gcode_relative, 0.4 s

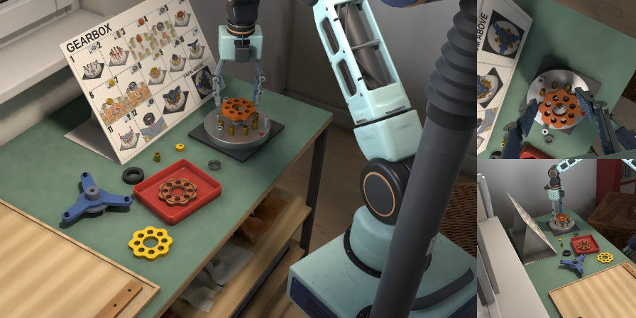R 602 -126 89, 1 0 -100, -53 -85 -1, 80. Base. Camera -346 660 903, 59 -50 -63, -62 -78 4

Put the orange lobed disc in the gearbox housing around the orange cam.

G91 G1 X0.1 Y-0.2 Z-4.2 A0.0 B0.0 C0.0 S70.6
